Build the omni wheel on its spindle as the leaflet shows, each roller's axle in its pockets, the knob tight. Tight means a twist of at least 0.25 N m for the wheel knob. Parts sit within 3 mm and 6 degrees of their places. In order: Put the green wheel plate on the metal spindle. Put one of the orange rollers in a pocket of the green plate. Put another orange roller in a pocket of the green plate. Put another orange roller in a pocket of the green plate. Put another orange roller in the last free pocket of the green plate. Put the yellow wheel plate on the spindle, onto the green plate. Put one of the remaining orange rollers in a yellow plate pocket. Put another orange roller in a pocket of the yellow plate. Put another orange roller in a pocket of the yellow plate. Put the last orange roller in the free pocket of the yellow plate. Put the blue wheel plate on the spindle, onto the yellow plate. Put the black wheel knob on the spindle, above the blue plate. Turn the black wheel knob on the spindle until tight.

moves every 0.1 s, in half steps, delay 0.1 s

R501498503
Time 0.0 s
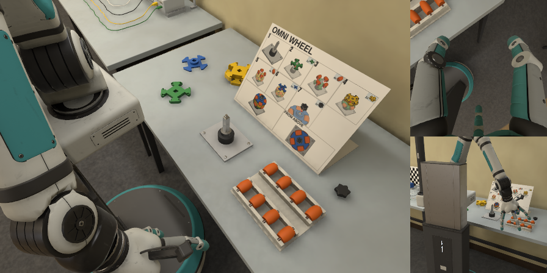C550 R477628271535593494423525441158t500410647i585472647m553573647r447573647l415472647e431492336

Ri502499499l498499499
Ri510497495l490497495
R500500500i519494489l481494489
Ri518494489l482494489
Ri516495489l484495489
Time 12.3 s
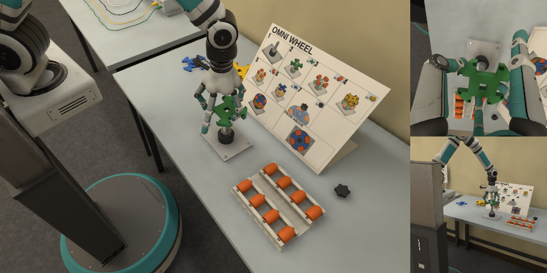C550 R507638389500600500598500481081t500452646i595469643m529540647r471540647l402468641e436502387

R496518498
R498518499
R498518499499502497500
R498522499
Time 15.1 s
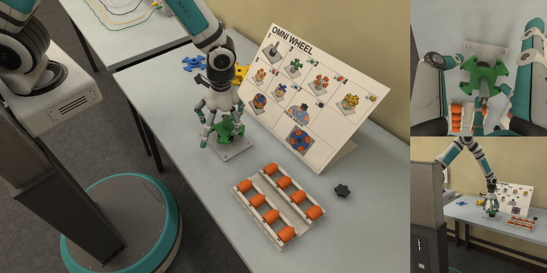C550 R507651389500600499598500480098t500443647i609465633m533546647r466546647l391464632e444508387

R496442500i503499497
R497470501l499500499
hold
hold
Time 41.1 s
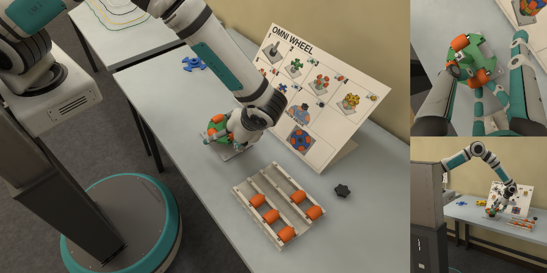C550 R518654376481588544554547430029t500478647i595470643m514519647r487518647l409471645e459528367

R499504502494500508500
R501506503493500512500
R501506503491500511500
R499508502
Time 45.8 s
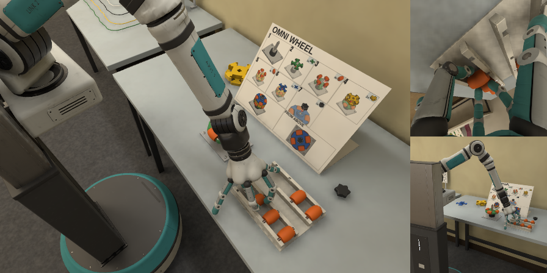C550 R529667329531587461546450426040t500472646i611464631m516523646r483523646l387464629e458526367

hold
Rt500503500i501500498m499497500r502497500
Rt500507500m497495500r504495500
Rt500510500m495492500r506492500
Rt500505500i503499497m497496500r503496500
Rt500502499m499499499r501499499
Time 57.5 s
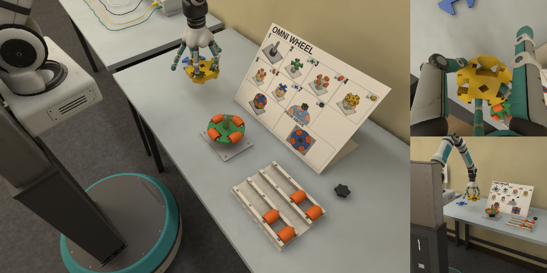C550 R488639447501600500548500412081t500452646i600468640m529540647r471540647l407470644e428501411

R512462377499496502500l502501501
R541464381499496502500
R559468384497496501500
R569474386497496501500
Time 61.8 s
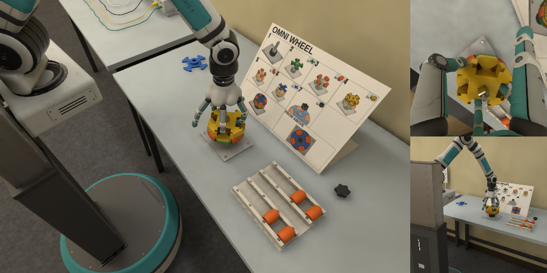C550 R509651392500600499554499416086t500450646i600468640m529542646r469541647l411471645e445509389

Rt500497500i501500499m502502500r499502500l498500499
R498496499t500493500i505498496m504505500r497505500l491497496
R498486499i507498495m504505500r497506500l485495491
R498474499i509497493m503503500r498504500l487496492
R496456498i508497493r500501500l488496491
R496438498l491497494
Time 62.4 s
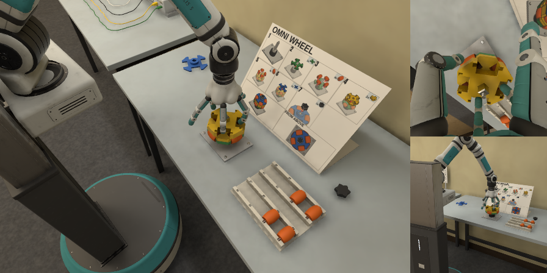C550 R509649392500600499554499416098t500444646i606466635m533546647r466546647l399467638e444508389

R498426499i504499496l493498495
R498424499l495499496
R500438500
R500458500
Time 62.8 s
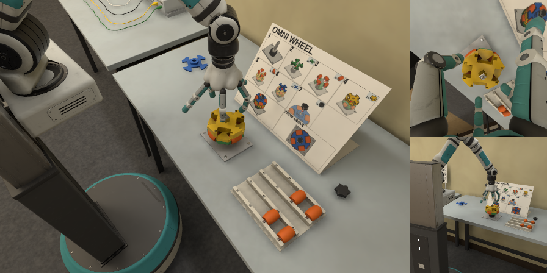C550 R508635392500600499554499416098t500443646i609465633m534546647r466546647l388464630e435501388

R498480499l498499498
Rl497499497
hold
hold
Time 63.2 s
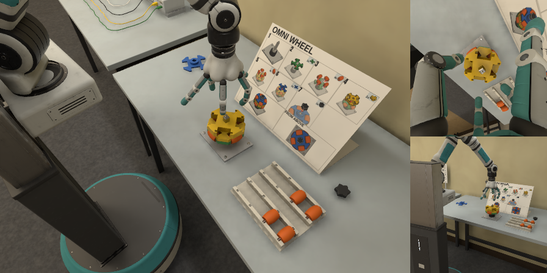C550 R508629392500600499554499416098t500443646i609465633m534546647r466546647l388464630e432499388

B499498500
B497491500
R499498497 B494481500
B491470500
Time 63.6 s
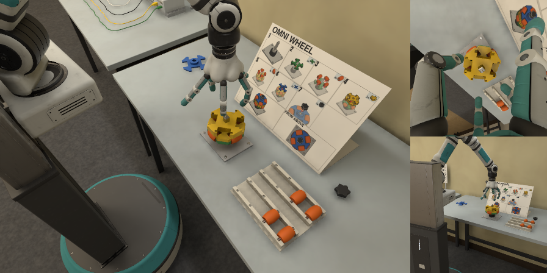C550 R509629390500600499554499416098t500443646i609465633m534546647r466546647l388464630e433499387

B488462500
B486455500
B484450500
B483447500
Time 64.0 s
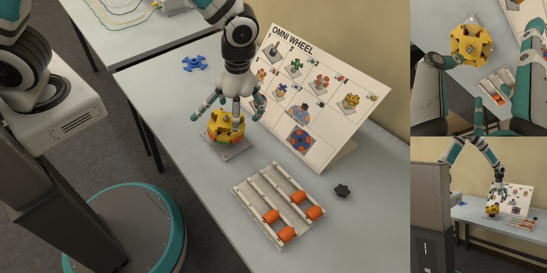C550 R517629374500600499554499416098t500443646i609465633m534546647r466546647l388464630e439499372

B482446500
B483447500
B484450500
B486455500
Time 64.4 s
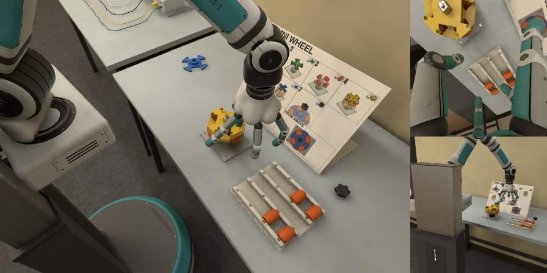C550 R528629351500600499554499416098t500443646i609465633m534546647r466546647l388464630e450499351

B488462500
B491470499
B493480499
B497490500
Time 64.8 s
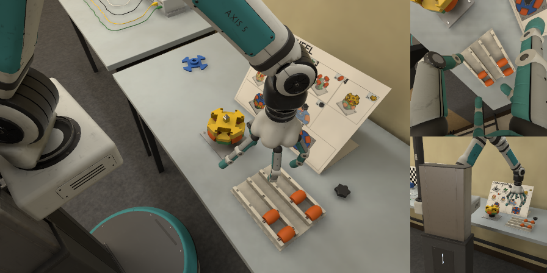C550 R535629337500600499554500416098t500443646i609465633m534546647r466546647l388464630e457499335

hold
hold
hold
hold
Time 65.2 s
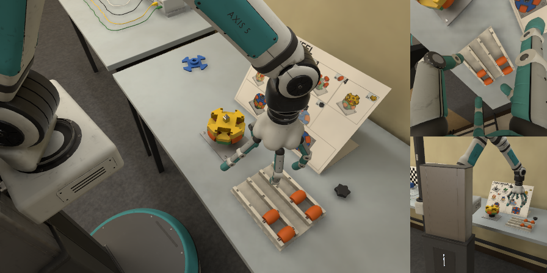C550 R535629336500600499554499416098t500443646i609465633m534546647r466546647l388464630e458499332

hold
hold
hold
R506486501496500498500t500502500m499498500r501498500l499499499
R516484503492500494500t500506500m497495500r503495500
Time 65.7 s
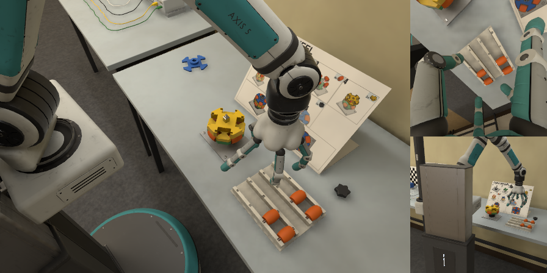C550 R535629336500600499554499416098t500443646i609465633m534546647r466546647l388464630e459499332

R534516506481498489500t500509500m495492500r505493500
R547560507470498485500t500511500m493491500r507491500l499500499
R553584508463498480500t500511500m493491500r507491500
R551590507462496477500t500511500m493491500r507490500
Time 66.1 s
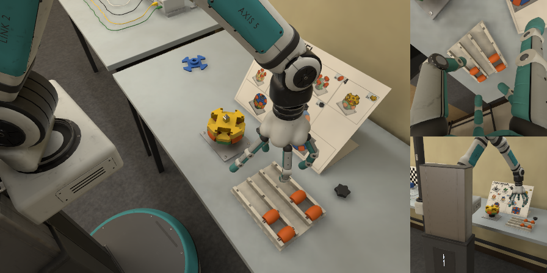C550 R542633337507599486554484417081t500452647i609465633m529540647r471540647l388463630e463503336

R544588504464496478500t500511500m493490500r507490500
R538586497468498479500t500511500m493490500r507490500
R528568490478498486500t500505500m497496500r503496500
R516544488488498493500t500506498i503499497m496495498r504495498l499500499
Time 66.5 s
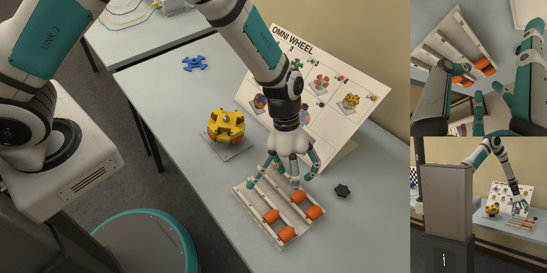C550 R553652337521590461551456426053t500466647i609465633m521528647r479528647l389464631e477516346

R505520489t500501500i504498496m499499500r501498500l498499498
R500508496t500503500m497497500r503497500
R498500499499500497500t500505498i503499497m497496498r503496498l499500499
R498498499t500499500m500500501r501500500l499500499
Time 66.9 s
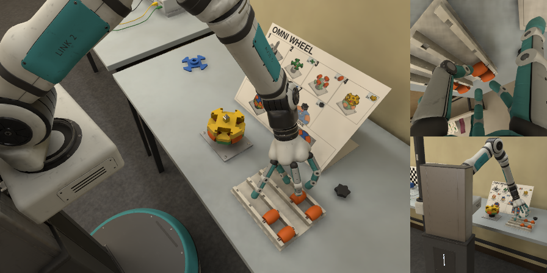C550 R555659335524587457550451429044t500470646i610464632m518525646r482524647l388464630e482522347

Rt500500501i503499497m500499501r500499501
Rt500504499i502499498m498497499r502497499l499500499
R502506496t500498501i503499497m500499500r499500500
R505518493t500499501i504499496r500501500l497499497
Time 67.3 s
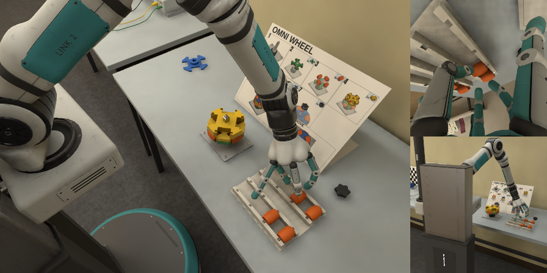C550 R555659335525587456550450429039t500473646i610464632m517523646r484522646l390464631e481522347

R509530489m501501501r499501501
R510534482
R507528484
R503520488
